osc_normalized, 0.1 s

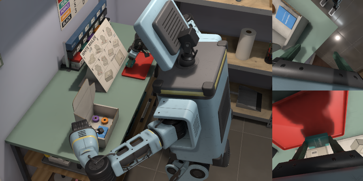R 505 -515 52, 29 -1 -96, 1 100 -1, 69. L 428 270 96, 3 -16 -99, -50 86 -15, 110. Base. Camera -147 1141 1447, 26 -69 -68, -94 -35 1

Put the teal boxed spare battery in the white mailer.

[-0.009, 0.145, 0.061, 0.001, -0.002, 0.007, -0.11, 0.000, 0.000, 0.000, 0.000, 0.000, 0.000, -1.00, 0.000, 0.000, 0.000]
